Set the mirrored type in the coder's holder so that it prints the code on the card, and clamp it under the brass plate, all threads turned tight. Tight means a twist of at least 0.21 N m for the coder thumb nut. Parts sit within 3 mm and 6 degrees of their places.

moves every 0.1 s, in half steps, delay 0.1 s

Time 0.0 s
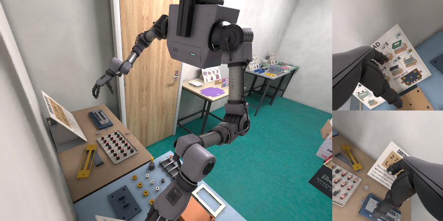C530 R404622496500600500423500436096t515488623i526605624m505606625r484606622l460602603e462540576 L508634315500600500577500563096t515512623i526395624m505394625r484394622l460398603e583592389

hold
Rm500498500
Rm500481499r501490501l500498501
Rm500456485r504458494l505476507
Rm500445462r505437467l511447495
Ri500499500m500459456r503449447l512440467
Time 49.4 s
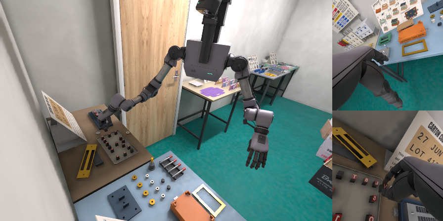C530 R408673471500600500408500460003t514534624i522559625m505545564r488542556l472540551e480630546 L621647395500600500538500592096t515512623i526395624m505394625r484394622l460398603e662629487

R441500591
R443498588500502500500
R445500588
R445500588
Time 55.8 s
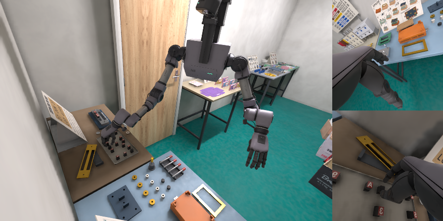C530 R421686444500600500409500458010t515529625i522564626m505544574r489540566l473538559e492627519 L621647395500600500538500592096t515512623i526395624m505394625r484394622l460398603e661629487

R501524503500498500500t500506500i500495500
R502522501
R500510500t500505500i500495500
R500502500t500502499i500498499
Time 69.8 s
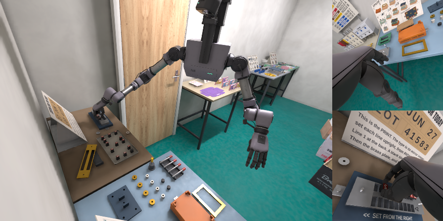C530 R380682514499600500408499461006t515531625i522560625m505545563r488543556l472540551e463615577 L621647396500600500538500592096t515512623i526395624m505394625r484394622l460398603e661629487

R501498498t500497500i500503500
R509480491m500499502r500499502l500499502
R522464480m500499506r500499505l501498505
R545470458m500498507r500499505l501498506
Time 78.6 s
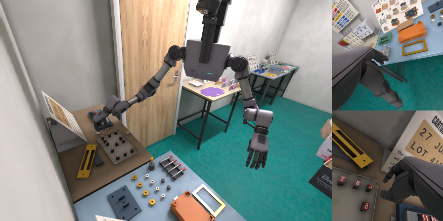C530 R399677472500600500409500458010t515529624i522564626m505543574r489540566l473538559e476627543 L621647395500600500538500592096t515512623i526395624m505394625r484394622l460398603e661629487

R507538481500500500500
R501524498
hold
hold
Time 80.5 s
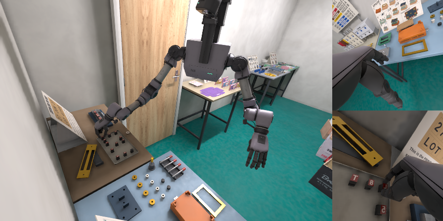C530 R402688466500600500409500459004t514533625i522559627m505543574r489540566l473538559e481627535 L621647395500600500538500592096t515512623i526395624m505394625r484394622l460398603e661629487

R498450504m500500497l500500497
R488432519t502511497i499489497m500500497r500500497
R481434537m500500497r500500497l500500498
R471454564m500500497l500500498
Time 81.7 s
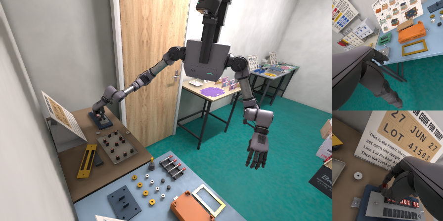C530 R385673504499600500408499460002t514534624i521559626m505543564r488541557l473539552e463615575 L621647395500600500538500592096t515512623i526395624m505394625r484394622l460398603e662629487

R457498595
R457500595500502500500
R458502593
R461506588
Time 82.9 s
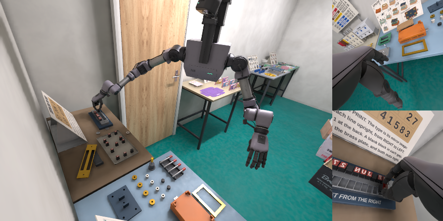C530 R369678541500600499407499462003t514534624i521559626m505544563r488543556l472540551e456599591 L621647396500600500538500592096t515512623i526395624m505394625r484394622l460398603e661629487

hold
hold
R499500506500502500500t504511497m500501500
R499500511499504502500
R500502509499504502500
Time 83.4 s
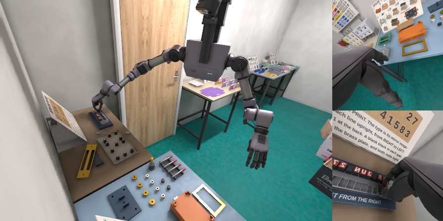C530 R369678541500600499407499462003t514534624i521559626m505544563r488543556l472540551e456599591 L621647395500600500538500592096t515512623i526395624m505394625r484394622l460398603e661629487

R500504504
R500510500
R500512500
R500510500
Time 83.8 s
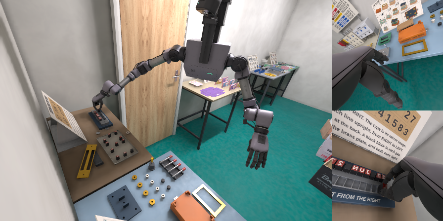C530 R369679542499600499407498464004t515534624i521559626m505545563r488543556l472540551e457599591 L621647395500600500538500592096t515512623i526395624m505394625r484394622l460398603e661629487

hold
hold
hold
R500504500t501505499i499495498
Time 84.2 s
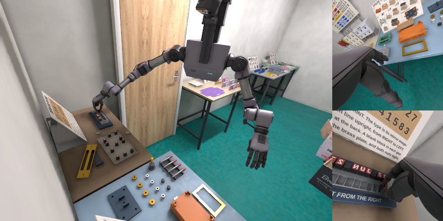C530 R369680542499600499407499464004t515534624i521559626m505545563r488543556l472540551e457601590 L621647396500600500538500592096t515512623i526395624m505394625r484394622l460398603e661629487

R501510498t499500500i500499500
Rt500499500i500501500
R500502500
R501500503t501499500i500501500
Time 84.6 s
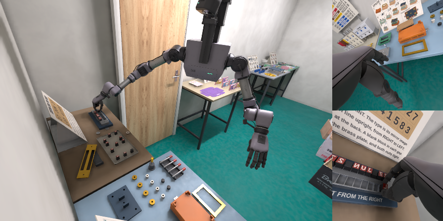C530 R369682542499600499407499464005t514532625i522560626m505545563r488543556l472540551e458602589 L621647396500600500538500592096t515512623i526395624m505394625r484394622l460398603e661629487

Ri500501500
Rt500496500i500505500
R501496498
R510480489t500498500m500499503r500499502l500499502
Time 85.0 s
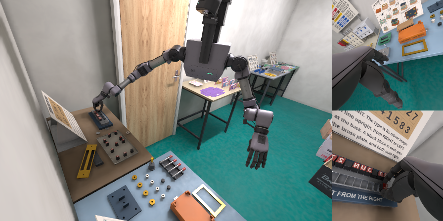C530 R369682542499600499407499464007t515531625i522561626m505545563r488543556l472540551e458602590 L621647396500600500538500592096t515512623i526395624m505394625r484394622l460398603e661629487

R522464475
R541472452i500500499m500499505r500498504l500499504
R559488429501498498500i500499500m500500506r500498506l500499504
R570500422501496498500i500499500m500500506r500498506l500499504
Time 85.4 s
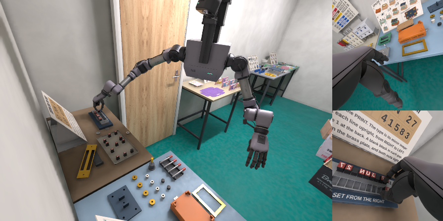C530 R372677539499600499407498464012t515528625i522565626m505544566r488542557l473539553e457597594 L621647396500600500538500592096t515512623i526395624m505394625r484394622l460398603e661629487

R569500419m500499505r500499505l500499504
R568500421500496500500r500500503
R570500417m500500502r500500502
R571502420
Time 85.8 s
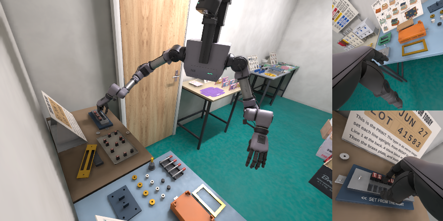C530 R388676520499600500407499462010t515528625i522564626m505543573r489540565l473538559e461605592 L621647396500600500538500592096t515512623i526395624m505394625r484394622l460398603e661629487

R568502421501496498500
R569500419
R569500419
R568502422500498500500
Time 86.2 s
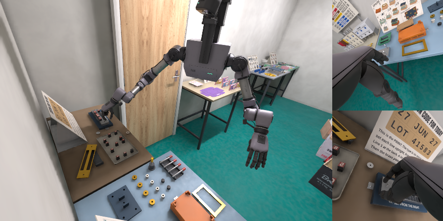C530 R401676505499600500408499460011t515528625i522564626m505544574r489540566l473538559e471620582 L621647396500600500538500592096t515512623i526395624m505394625r484394622l460398603e661629487

R567504424501496498500
R558518431
R547532445500498500500
R528540467
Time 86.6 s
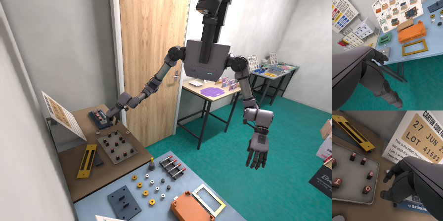C530 R415677488500600500409500459011t515528625i522564626m505544574r489540566l473538559e483632566 L621647395500600500538500592096t515512623i526395624m505394625r484394622l460398603e661629487

R511536488
R501520498
R499506502
hold
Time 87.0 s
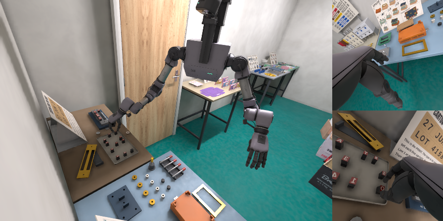C530 R420684482500600500409500458011t515528625i522564626m505544574r489540566l473538559e489635561 L621647396500600500538500592096t515512623i526395624m505394625r484394622l460398603e661629487

hold
R502512501t500503500i500497500
R502522501t500506500i499494500
R502520501t500506500i499494500
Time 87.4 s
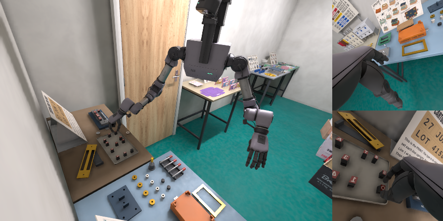C530 R420685483500600500409500458010t515529625i522564626m505544574r489540566l473538559e489635561 L621647395500600500538500592096t515512623i526395624m505394625r484394622l460398603e661629487

R500510500t500506500i499493500
Rt501503499i500496499
R502498501t501508497i499492497m500500498r500500499l500500499
R502476501t502512496i499490495m500500497r500500497l500500497
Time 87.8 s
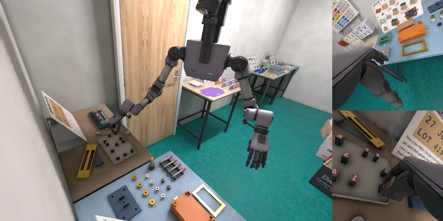C530 R421688483500600500409500458004t514532625i521559627m505544574r489540566l473538559e490635560 L621647395500600500538500592096t515512623i526395624m505394625r484394622l460398603e661629487

R498448504m500500497
R483432516i499489496m500500497r500500497
R466432534m500500497r500500497l500500498
R448456556500502500500m500500497l500500498
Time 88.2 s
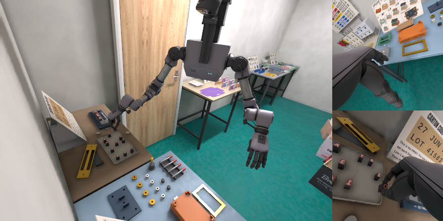C530 R420679484499600500409500458003t514534624i521559625m505544570r489540563l473538556e486633564 L621647395500600500538500592096t515512623i526395624m505394625r484394622l460398603e662629487

R435480572m500500497r500500497l500500498
R430496578m500500497r500501497l500501498
R426500581498502499500
R426500581m500500497r500501498l500501498
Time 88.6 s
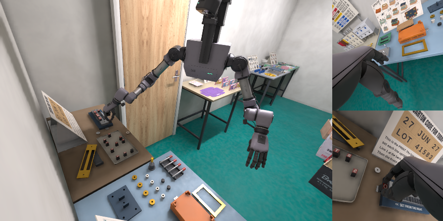C530 R405673500500600500409500459003t514534624i521559626m505544566r488541558l473538553e472622579 L621647396500600500538500592096t515512623i526395624m505394625r484394622l460398603e662629487

R429500580500502500500
R429500580
R427500579500502500500m500501499r500501499l500501499
R427498579
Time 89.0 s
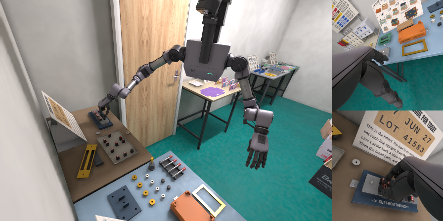C530 R390673517500600500408500460003t514534624i521559626m505544564r488541557l473539552e461606591 L621647396500600500538500592096t515512623i526395624m505394625r484394622l460398603e662629487

R430500578500502500500
R433504576499502502500
R440512568
R462522543
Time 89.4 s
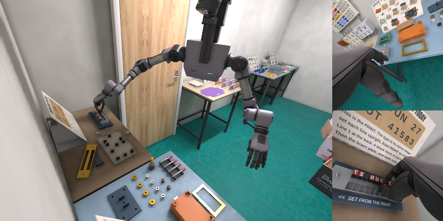C530 R375674534500600499408499461003t514534624i521559626m505545563r488542556l472540551e455595594 L621647396500600500538500592096t515512623i526395624m505394625r484394622l460398603e662629487

R484530518
R498522504
hold
R498500499
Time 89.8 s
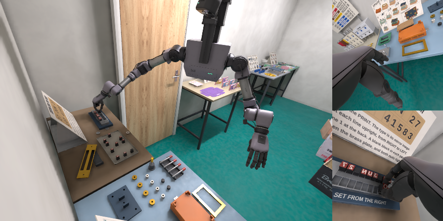C530 R372678538500600499408499461003t514534624i521559626m505545563r488542556l472540551e457599592 L621647395500600500538500592096t515512623i526395624m505394625r484394622l460398603e661629487

hold
hold
hold
Rt504512497r500501499
R501500503500502500500
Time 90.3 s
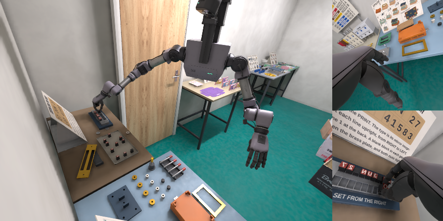C530 R371678538499600499408499461003t514534624i521559626m505545563r488542556l472540551e457599591 L621647396500600500538500592096t515512623i526395624m505394625r484394622l460398603e661629487

R500500509500506500500
R499500511
R499502506
R499506502
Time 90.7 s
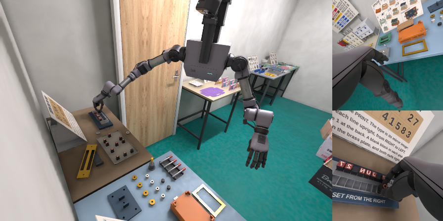C530 R371678539499600499407499464003t515534625i521559626m505545563r488543555l472540551e457599592 L621647395500600500538500592096t515512623i526395624m505394625r484394622l460398603e661629487

R500512500
R500512500
hold
hold
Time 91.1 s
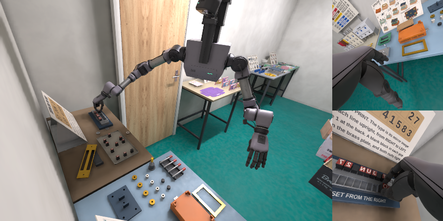C530 R371680539499600499407499464003t515534625i521559626m505545563r488543555l472540551e458601591 L621647395500600500538500592096t515512623i526395624m505394625r484394622l460398603e661629487

hold
hold
hold
R501500498
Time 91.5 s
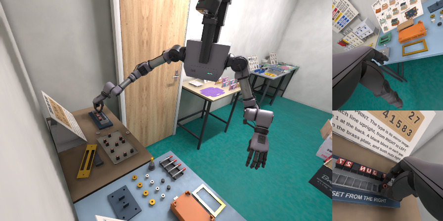C530 R371680539499600499407499464003t515534625i521559626m505545563r488543555l472540551e458601591 L621647395500600500538500592096t515512623i526395624m505394625r484394622l460398603e661629487

hold
hold
hold
R500504500t501506498i500494498
